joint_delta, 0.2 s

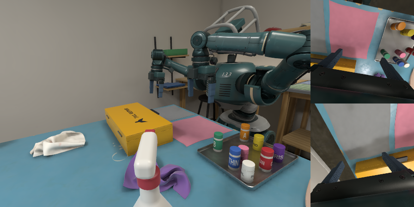R joints 121 41 -99 107 -70 92 -116, 429 -154 130, 13 0 -99, -1 100 0, 110. L joints 131 44 -101 108 -57 98 -116, 380 171 170, 0 0 -100, 0 100 0, 110. Torso joints 260. Base. Camera 792 669 338, -38 -88 -29, -91 41 -6

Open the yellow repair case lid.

R502490501550434448554500
